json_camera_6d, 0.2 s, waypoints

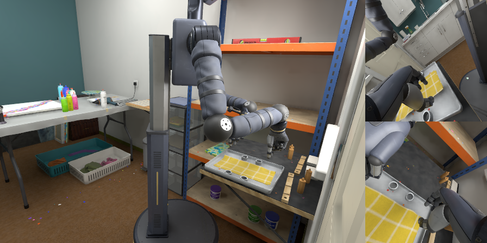R 401 153 914, -16 98 13, 59 -1 81, 20, tips 15 22 124, 15 71 125, 7 43 74, -10 40 66, -21 39 59. L 256 114 1020, -17 98 12, 59 0 81, 21, tips 15 -22 124, 15 -72 125, 7 -43 74, -10 -40 66, -21 -39 59. Base. Camera 482, 4 -96 -29
{"right": {"position": [0.401, 0.153, 0.914], "rotation": [-0.791, -0.205, 0.576, 0.591, -0.015, 0.807], "gripper": 0.020, "thumb": [0.015, 0.022, 0.124], "index": [0.015, 0.071, 0.125], "middle": [0.007, 0.043, 0.074], "ring": [-0.010, 0.040, 0.066], "little": [-0.021, 0.039, 0.059]}, "left": {"position": [0.256, 0.114, 1.020], "rotation": [-0.792, -0.203, 0.575, 0.587, 0.003, 0.809], "gripper": 0.021, "thumb": [0.015, -0.022, 0.124], "index": [0.015, -0.072, 0.125], "middle": [0.007, -0.043, 0.074], "ring": [-0.010, -0.040, 0.066], "little": [-0.021, -0.039, 0.059]}, "base": [0.000, 0.000, 0.000]}

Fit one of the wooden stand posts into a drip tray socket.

{"right": {"position": [0.401, 0.153, 0.914], "rotation": [-0.791, -0.205, 0.576, 0.591, -0.014, 0.806], "gripper": 0.035, "thumb": [0.015, 0.008, 0.126], "index": [0.017, 0.086, 0.127], "middle": [0.006, 0.047, 0.095], "ring": [-0.010, 0.040, 0.065], "little": [-0.022, 0.039, 0.060]}, "left": {"position": [0.256, 0.114, 1.020], "rotation": [-0.792, -0.202, 0.575, 0.587, 0.004, 0.810], "gripper": 0.021, "thumb": [0.015, -0.022, 0.124], "index": [0.014, -0.072, 0.125], "middle": [0.007, -0.044, 0.074], "ring": [-0.010, -0.040, 0.066], "little": [-0.021, -0.039, 0.060]}, "base": [0.000, 0.000, 0.000]}
